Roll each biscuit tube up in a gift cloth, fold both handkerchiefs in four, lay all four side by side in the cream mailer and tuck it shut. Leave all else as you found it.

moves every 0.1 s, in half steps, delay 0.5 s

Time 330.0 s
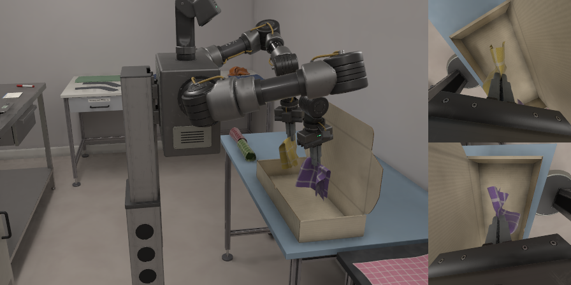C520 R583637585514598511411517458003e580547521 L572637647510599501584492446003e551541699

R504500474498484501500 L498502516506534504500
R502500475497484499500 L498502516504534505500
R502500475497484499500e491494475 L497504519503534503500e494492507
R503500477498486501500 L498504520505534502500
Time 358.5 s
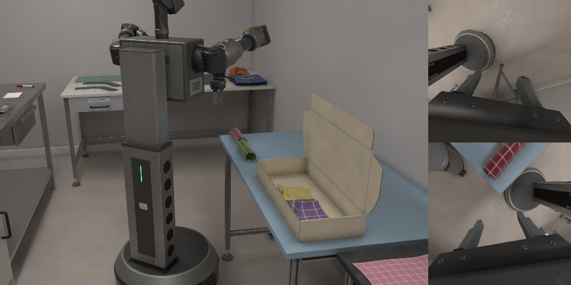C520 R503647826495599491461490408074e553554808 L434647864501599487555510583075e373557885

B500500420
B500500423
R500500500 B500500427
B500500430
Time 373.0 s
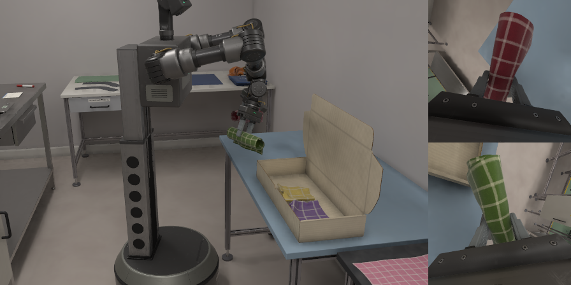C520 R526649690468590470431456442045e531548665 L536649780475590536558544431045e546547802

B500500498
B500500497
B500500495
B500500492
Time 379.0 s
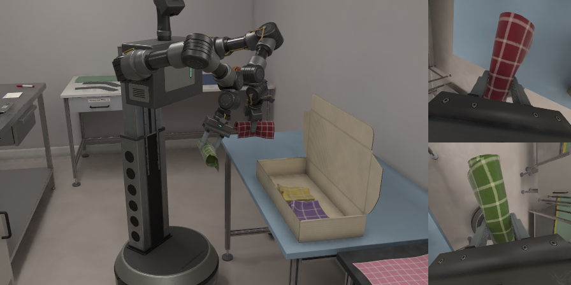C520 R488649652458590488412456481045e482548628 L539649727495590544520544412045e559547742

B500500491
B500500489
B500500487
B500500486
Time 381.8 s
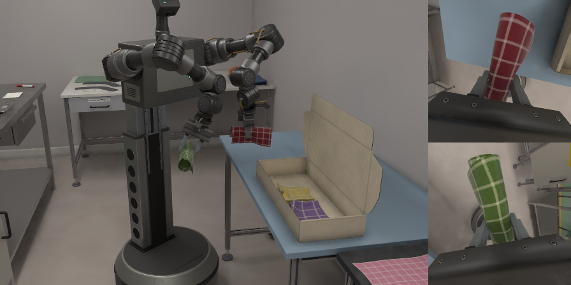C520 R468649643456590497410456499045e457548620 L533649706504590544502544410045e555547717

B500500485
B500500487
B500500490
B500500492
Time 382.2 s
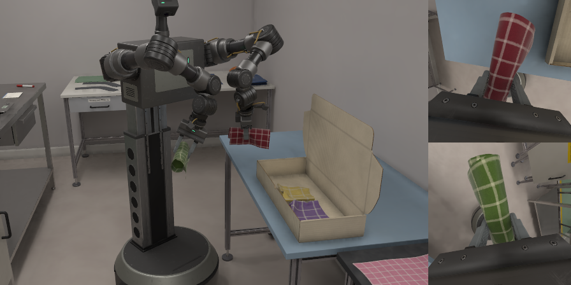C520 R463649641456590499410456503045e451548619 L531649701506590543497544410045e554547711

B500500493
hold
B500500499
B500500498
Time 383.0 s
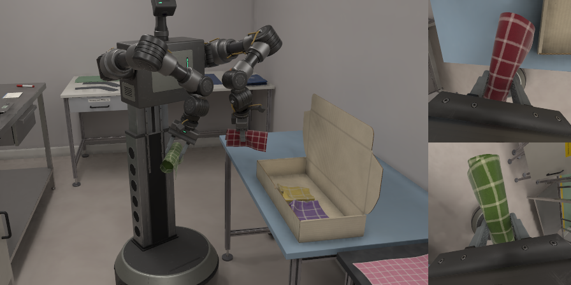C520 R456649639456590502410456509045e442548618 L528649695509590543491544410045e551547703

B500500486
B500500485
B500500484
B500500484
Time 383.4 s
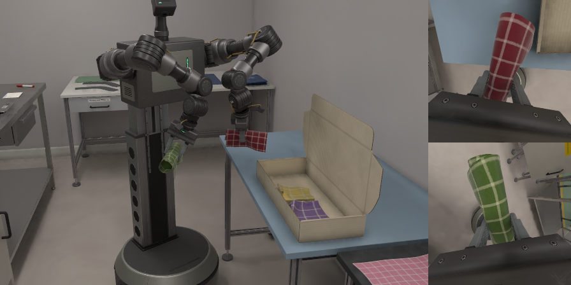C520 R455649639456590502411456510045e441548618 L527649694509590543490544411045e550547702

B500500484
B500500484
B500500484
B500500486
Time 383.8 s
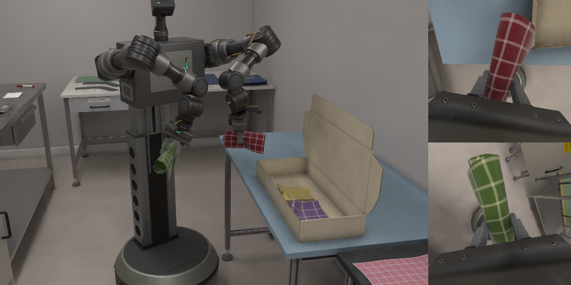C520 R450649638456590504411456514045e436548618 L525649690511590542487544411045e548547697

B500500488
B500500489
B500500492
B500500495
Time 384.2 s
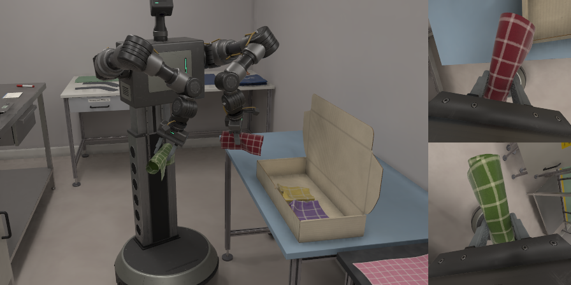C520 R444649637457590506412456519045e428548618 L522649684513590542482544412045e545547689

B500500497
hold
B500500497
B500500494
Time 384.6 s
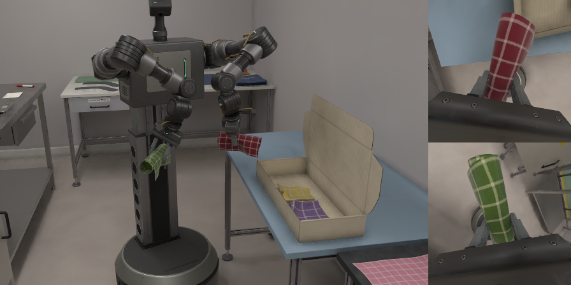C520 R440649636457590508413456522045e423548618 L519649681515590541479544413045e543547686

B500500491
B500500488
B500500485
B500500483
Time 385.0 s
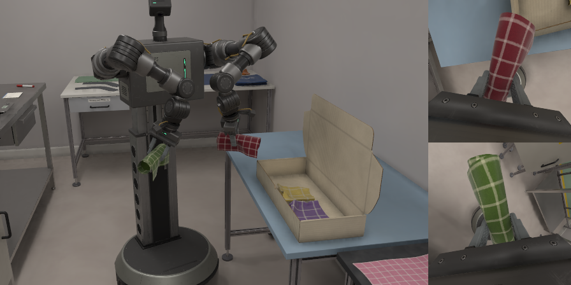C520 R439649636457590508413456522045e423548618 L519649680515590541478544413045e543547685

B500500480
R498498501 B500500478
B500500477
B500500475
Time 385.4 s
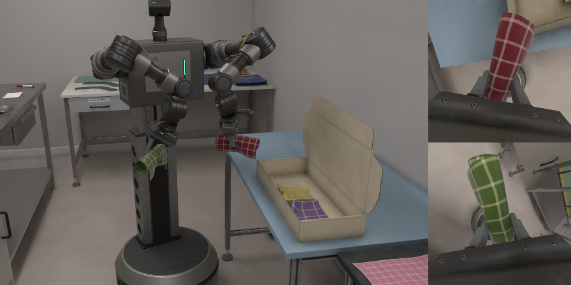C520 R436649636457590509413456525045e419548618 L517649678516590541476544413045e541547682

L500498500500502500500 B500500473
B500500473
B500500473
B500500473
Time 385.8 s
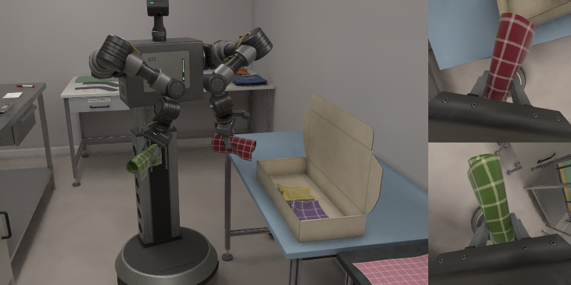C520 R430649636458590512415456530045e411548619 L513649673519590540470544415045e537547676

B500500473
B500500474
B500500475
B500500476
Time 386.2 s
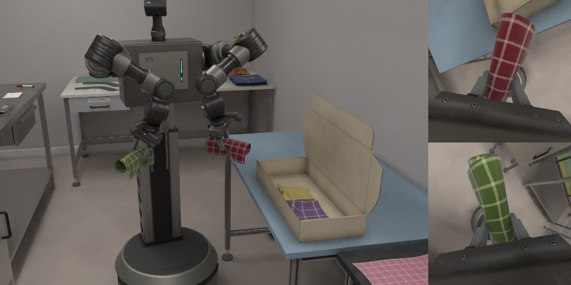C520 R419649636459590516418456537045e399547621 L506649666523590538462544418045e529547665

B500500478
B500500480
B500500482
L501500502 B500500485
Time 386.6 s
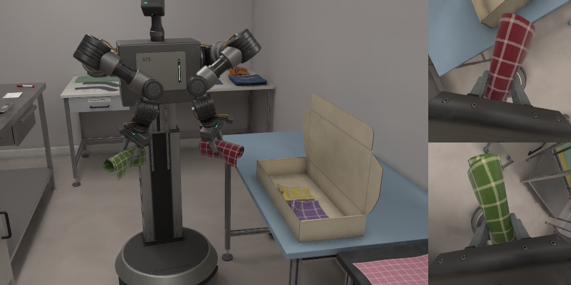C520 R411649638460590519421456543045e391547624 L500649661525590536456544421045e524547659

B500500487
B500500490
B500500493
hold
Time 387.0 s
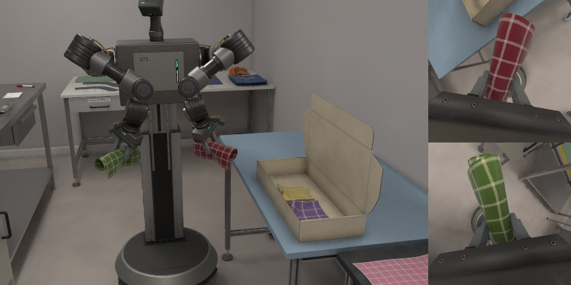C520 R403649639462590522424456549045e381547627 L493649656528590534451544425045e516547652

hold
B501500500
B503500500
R502500499 B505500500
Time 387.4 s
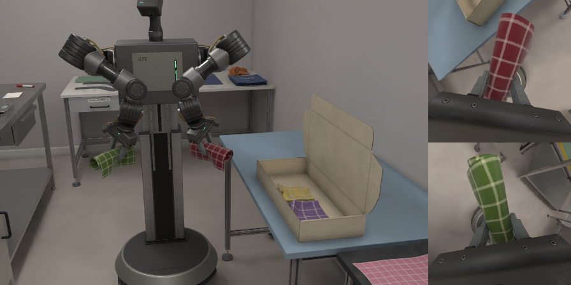C520 R400649640463590523426456551045e378547629 L490649654529590533448544427045e514547650

B506500500
B507500500
B509500501
B509500501
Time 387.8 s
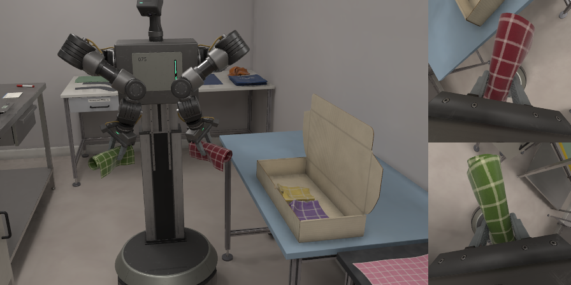C520 R399649640463590523427456552045e377547629 L489649653529590533448544427045e513547649

B510500500
B510500500
B510500500
B510500500
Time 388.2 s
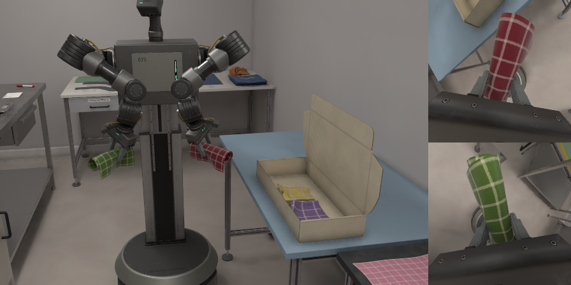C520 R400649638463590523427456552045e378548626 L490649651529590533448544427045e514547647

B510500500
B509500500
B508500500
B506500500
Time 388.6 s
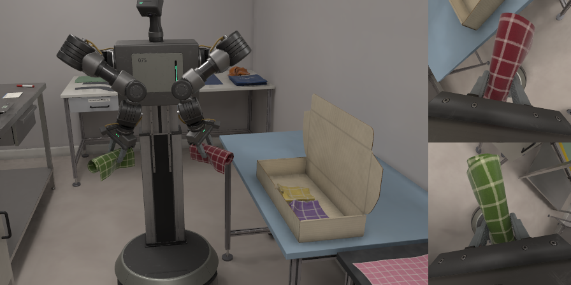C520 R400649633463590523426456552045e378548622 L490649647529590533448544427045e514547642

B505500500
R499498503 B504500500
hold
B501500500
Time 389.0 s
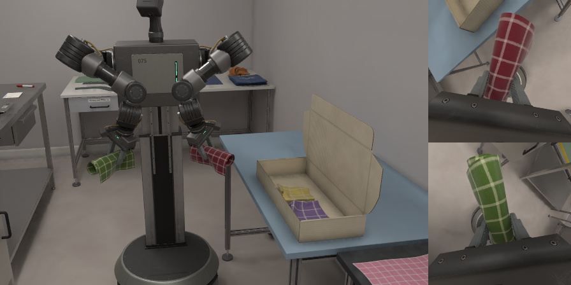C520 R401649629463590523426456552045e379548618 L491649642529590533448544427045e515547638

B501500500
B503500500
B504500500
B505500500
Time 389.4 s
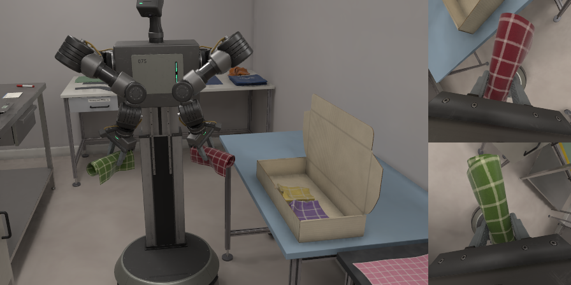C520 R401649627463590523426456552045e379548615 L491649640529590533448544427045e515547636

B507500500
B508500500
B509500500
B509500500
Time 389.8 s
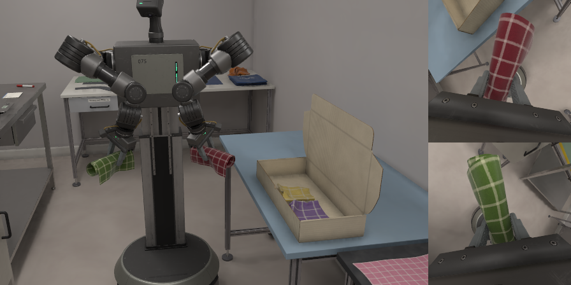C520 R401649626463590523426456552045e379547614 L491649639529590533448544427045e516547635

B510500500
B510500500
B510500500
B510500500
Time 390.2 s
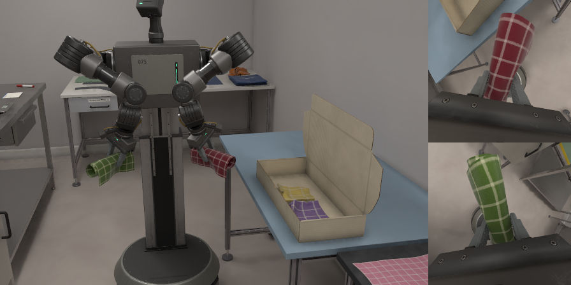C520 R402649623463590523426456552045e380547612 L492649636529590533448544427045e516547632

B509500500
B508500500
B507500500
B506500500
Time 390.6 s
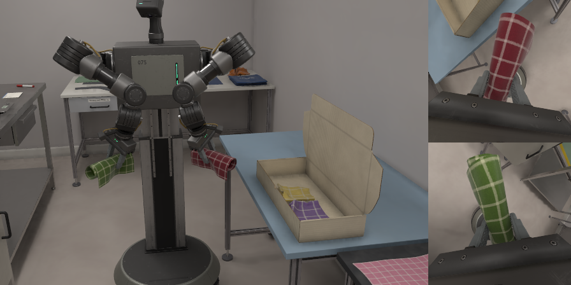C520 R403649619463590523426456552045e380547607 L493649632529590533448544427045e517547627

B505500500
B504500500
hold
hold
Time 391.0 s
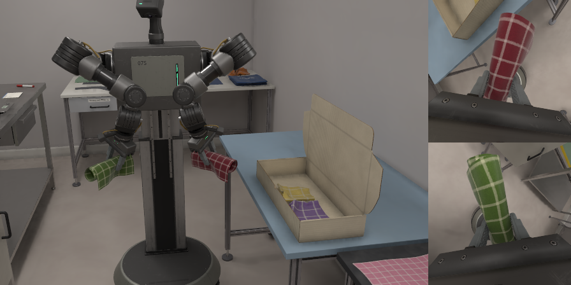C520 R403649615463590523426456552045e381547603 L493649628529590533448544427045e517547623

B501500500
B503500500
B505500500
B506500500
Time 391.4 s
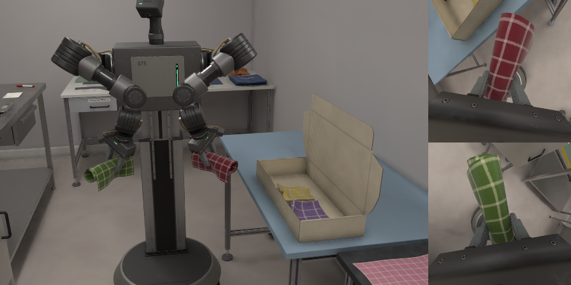C520 R403649613463590523426456552045e381547601 L493649626529590533448544427045e517547622

B507500500
B508500500
B509500500
B510500500
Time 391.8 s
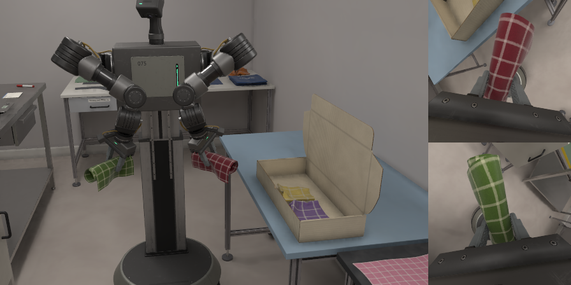C520 R403649613463590523426456552045e381547601 L494649626529590533448544427045e518547621

B511500500
B510500500
B510500500
B509500500
